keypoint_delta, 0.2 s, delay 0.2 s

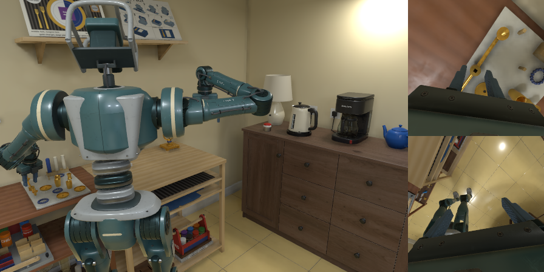R 1 287 1226, 0 100 0, 100 0 4, 110. L -939 639 1337, -23 97 12, 45 0 89, 42. Base. Camera 696, 0 28 96, 100 2 0

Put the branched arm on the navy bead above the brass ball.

R500500500 L499513500501500500501500500
